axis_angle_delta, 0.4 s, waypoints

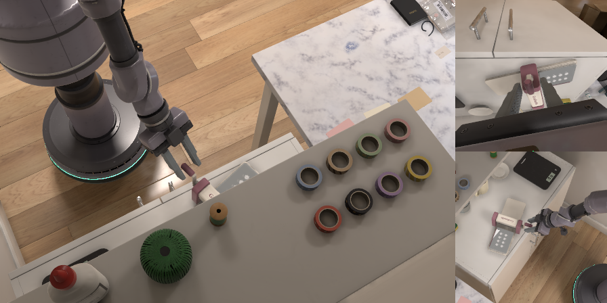R 134 -577 912, 16 -54 -83, 96 28 0, 40. Camera -31 -975 1998, 23 33 -92, 87 -49 4

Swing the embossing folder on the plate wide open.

position: 0.8 1.9 2.3; rotation: 0.81 0.57 0.08 0.5
